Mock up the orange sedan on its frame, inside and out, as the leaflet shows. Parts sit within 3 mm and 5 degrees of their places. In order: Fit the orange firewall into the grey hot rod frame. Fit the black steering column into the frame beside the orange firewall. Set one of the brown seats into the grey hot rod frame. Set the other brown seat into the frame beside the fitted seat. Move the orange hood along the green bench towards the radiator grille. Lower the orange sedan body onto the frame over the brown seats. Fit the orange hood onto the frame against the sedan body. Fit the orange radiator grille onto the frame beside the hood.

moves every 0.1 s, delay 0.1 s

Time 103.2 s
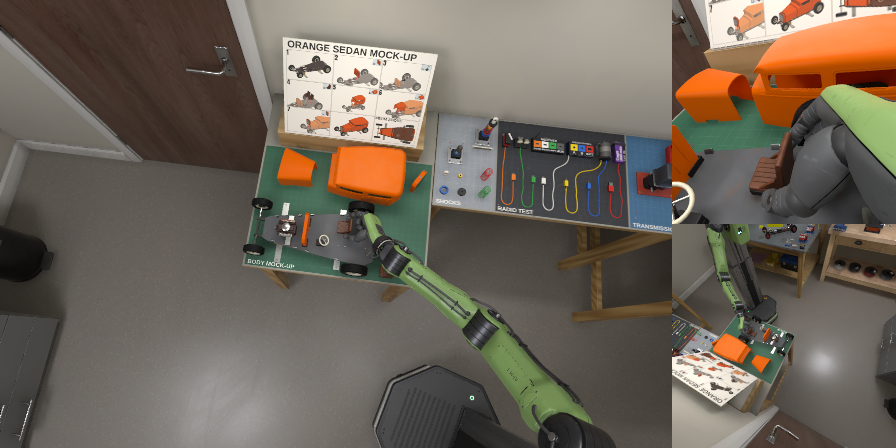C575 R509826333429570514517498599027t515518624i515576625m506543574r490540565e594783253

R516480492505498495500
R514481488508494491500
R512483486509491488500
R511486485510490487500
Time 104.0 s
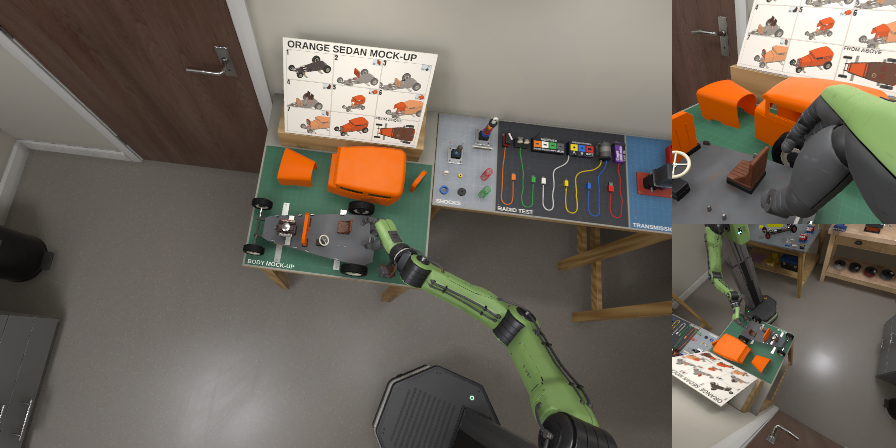C575 R520813323446582519494474596028t515517624i515576625m506543574r490540566e613783255

R507491485509490487500
R507492486510489486500
R507493486510489487500
R506493486509489487500
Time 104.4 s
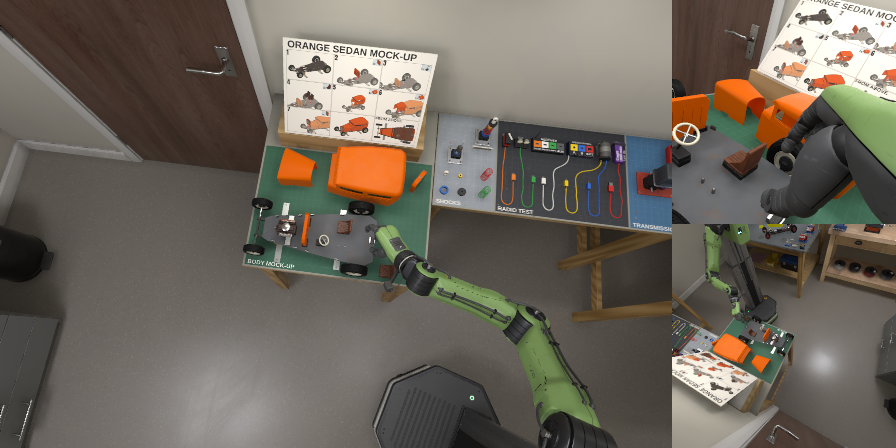C575 R524809318461589524473464590028t515517624i515576625m506543574r490540566e619782255

R507493486509490487500
R506493486509490487500
R506493486510489487500
R506493486510489487500
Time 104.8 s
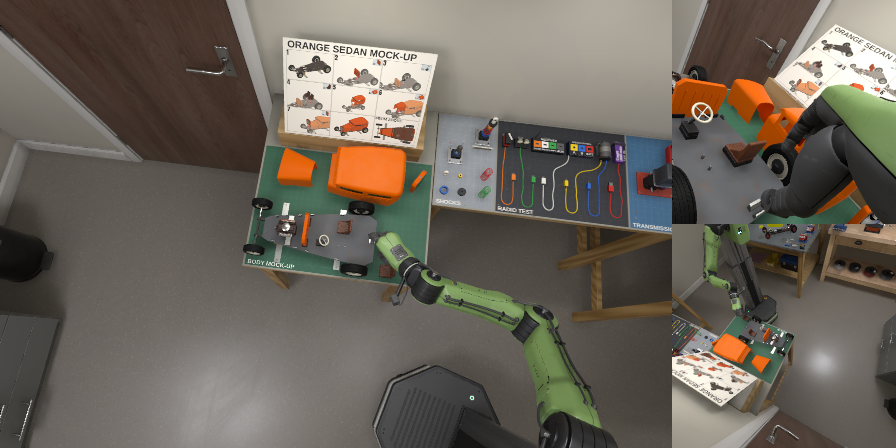C575 R528806312474591531453460578028t515517624i515576625m506543574r490540566e623781256

R507493486509489488500
R507494485509489488500
R507494485510489487500
R507494485510489487500
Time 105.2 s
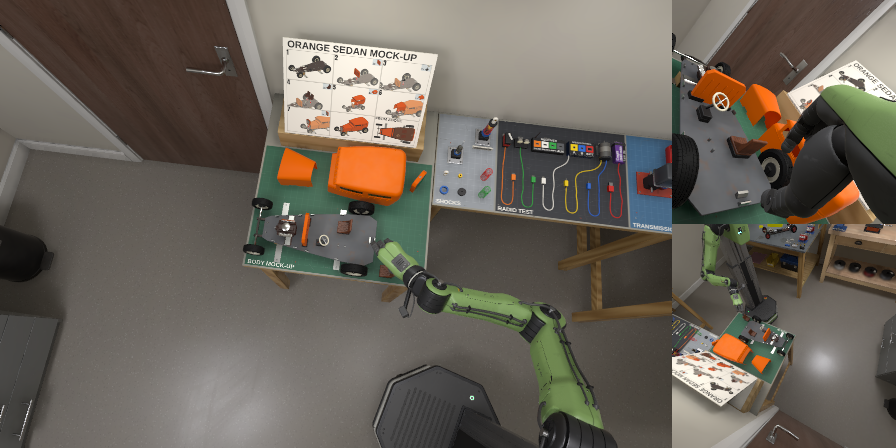C575 R532803306486589543431460561028t515517624i515576625m506543574r490540566e628779256

R507493485510489488500
R508493485510489488500
R509493485510489488500
R509493484510489487500
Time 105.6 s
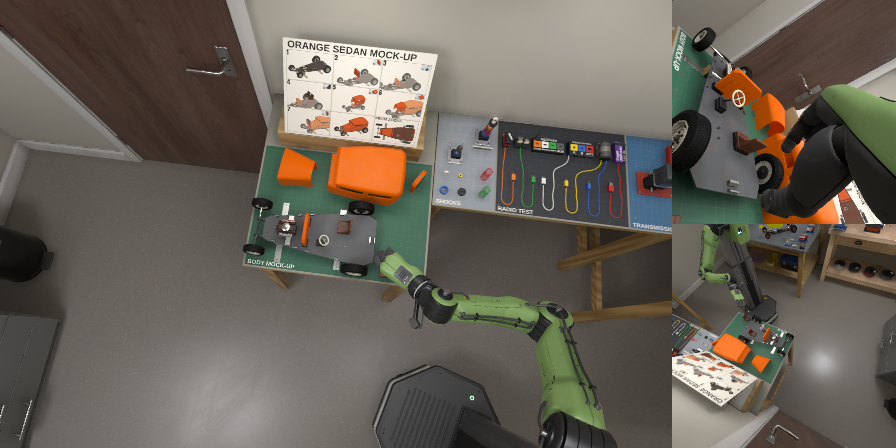C575 R535799301494585553417466545028t515517624i515576625m506543574r490540566e631777257

R509492482510489488500
R510492481510489488500
R511492481509489488500
R512491481509490489500
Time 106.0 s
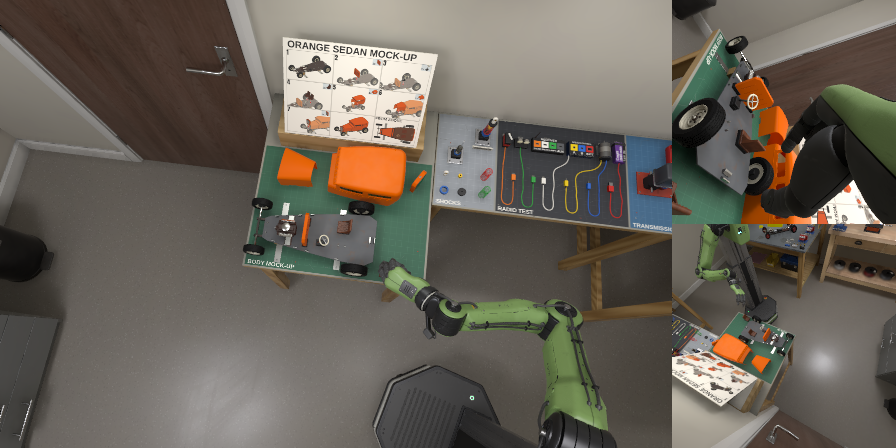C575 R540795293499575566405479523028t515517624i515576625m506543574r490540566e637774258

R510493485506492492500
R505497492503496496500
hold
hold
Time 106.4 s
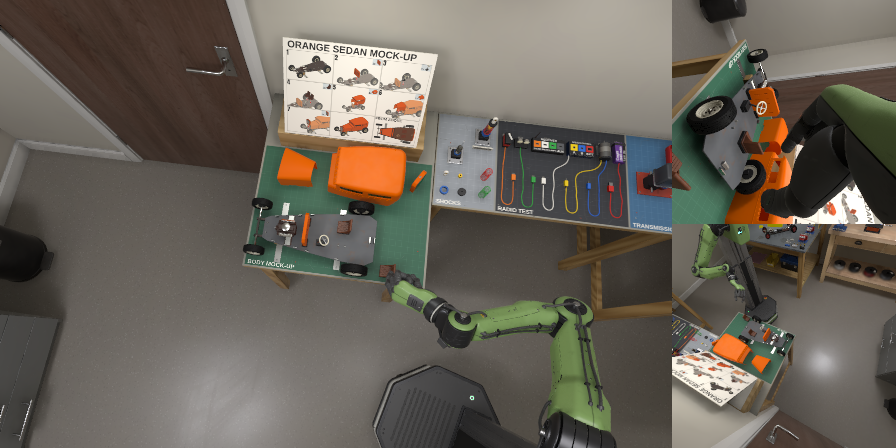C575 R543792289500570571402486513028t515517624i515576625m506543574r490540566e639771259

hold
hold
hold
Rt500497501i501505501m500500504
Rt500488501i502513501m499504521
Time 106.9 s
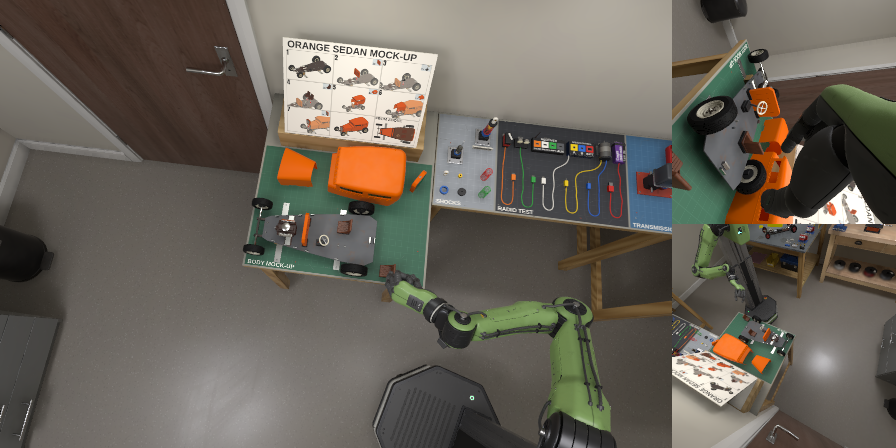C575 R543793289500570571402487513029t515517625i515577626m506543575r490540566e639771259

Rt500478500i505521500m498526543
Rt500476498i506520499m500552544
Rt500482498i506516498m501552527
Rm502537507
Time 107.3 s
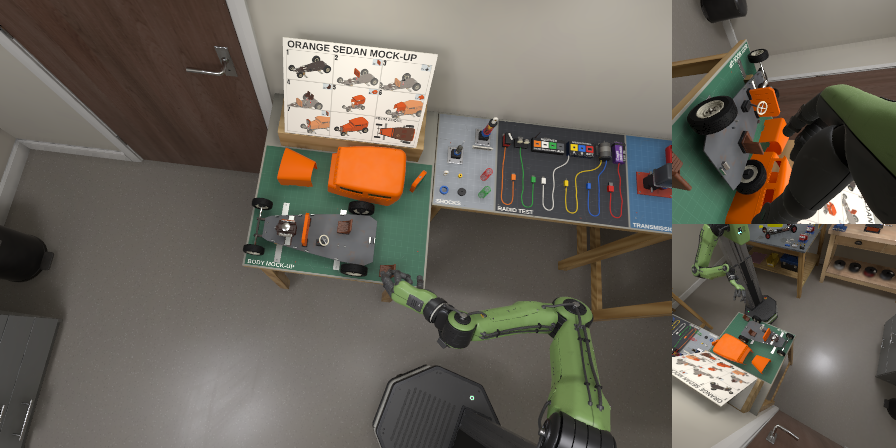C575 R543793289500570571402487513082t515493624i521600626m505580624r490540566e639771259

Rm501517500
Ri501501500
hold
R500504500e499505499
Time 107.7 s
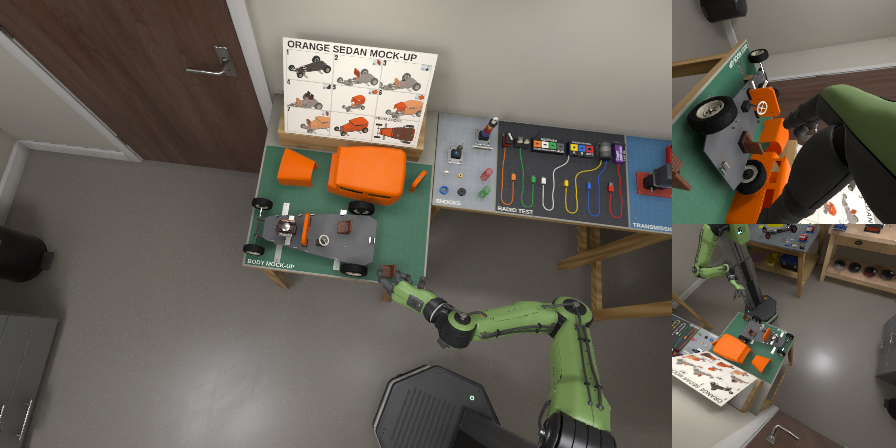C575 R543793289500570571402487513096t515488623i523605624m506606626r490540566e639771259

R500510500e499511499
R500518499e500518499
R500524499e500523499
R500528500e500526497
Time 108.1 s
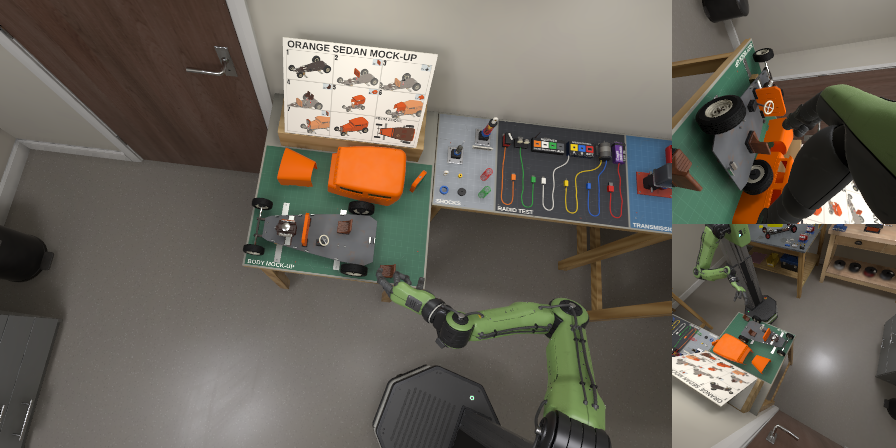C575 R543800289500570571402487513096t515488623i524604625m506606626r490540566e639779258

R500527500e500525498
R500524499e500523499
R500523499e500523499
R500523499e500523500
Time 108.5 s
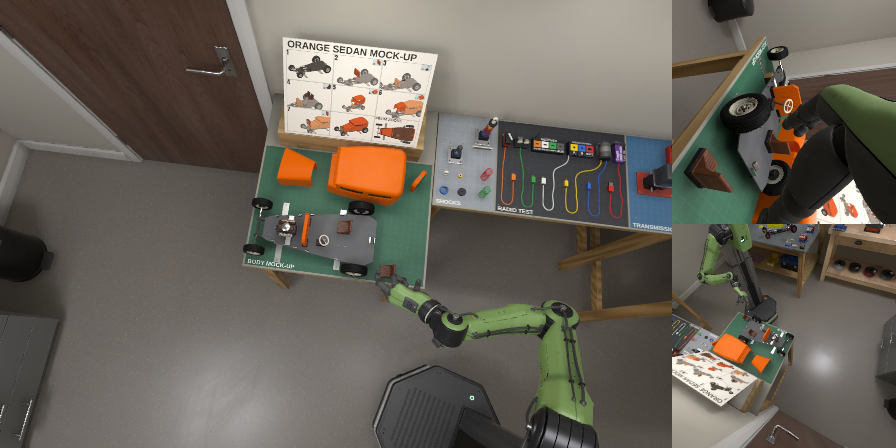C575 R543809289500571571402487513096t515488623i524604625m506606626r490540566e639787258

R500523499e500523499
R500523499e500523499
R500522500e500522500
R500518500e500520502
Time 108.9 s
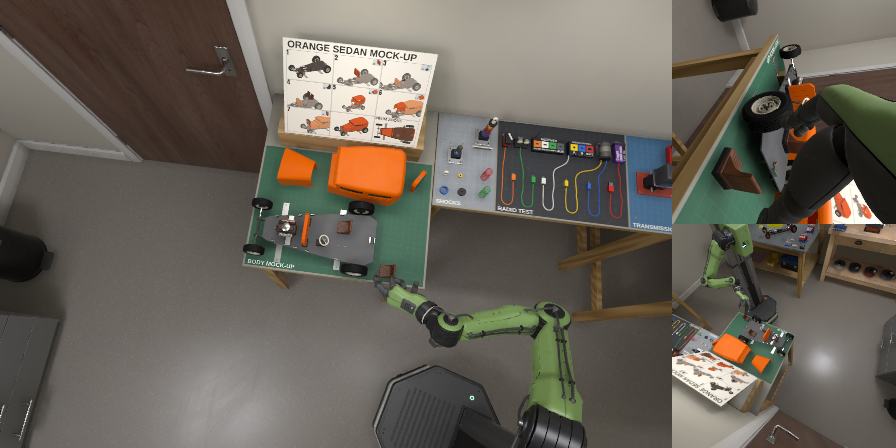C575 R543821289500571571402487513096t515488623i524604625m506606626r490540566e639799258

R500512499e500515502
hold
R500500500
hold
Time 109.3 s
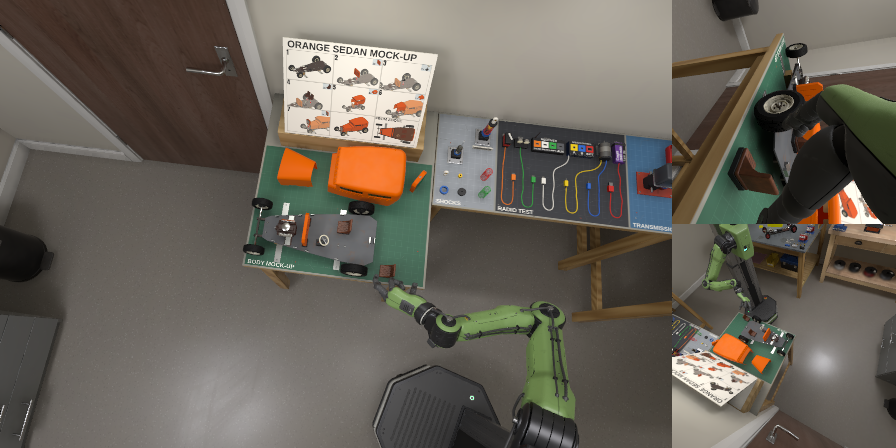C575 R543823288500570571402486513096t515488623i524604625m506606626r490540566e639803259

hold
R500490501501501500500t500505502i500498501m500499500
R499482502503502501500t500514502i500490501m500490500
R499492506t500511501i500488500m500489499
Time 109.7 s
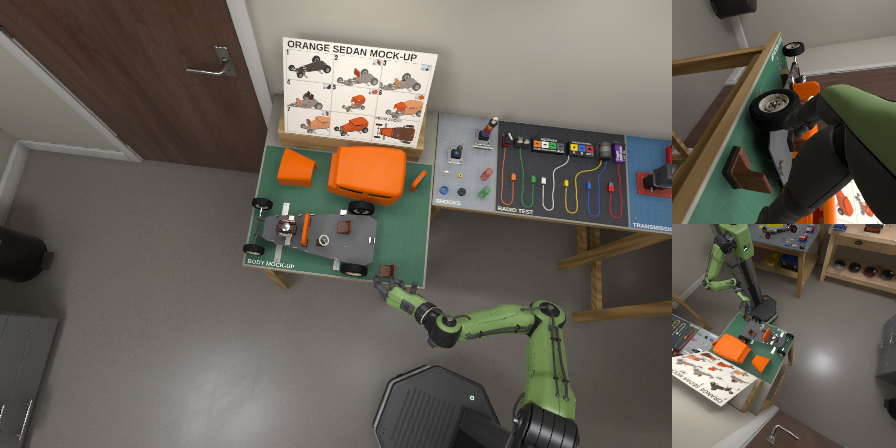C575 R543821289500569572402486514096t515490624i524603625m506605626r490540566e639802259

R500507510500500500500t500511500i500490499m500489499
R500509508i500490500m500488500
Ri500487500m500487500
Rt500503498i500487500m500488500
